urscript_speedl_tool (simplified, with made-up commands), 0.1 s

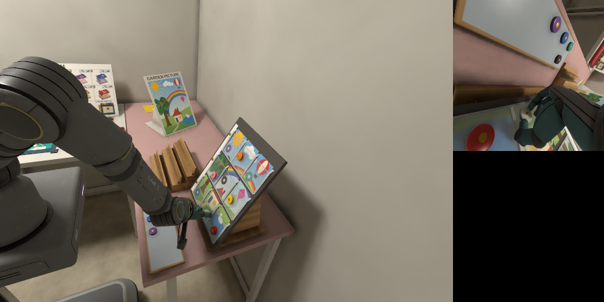R -4 549 452, 81 46 36, -58 50 64, 11, tips 14 22 90, 15 54 91, 5 37 62. Base. Camera 611, 6 56 83, 99 -11 0

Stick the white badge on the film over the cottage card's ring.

speedl(in_tool([0.000, 0.000, 0.000, 0.00, 0.00, 0.00]), a=5)
rq_move(207)
set_thumb([0.000, -0.043, 0.003])
set_index([0.000, 0.050, -0.001])
set_middle([0.000, -0.001, -0.010])
set_base([0.000, 0.000, 0.00])
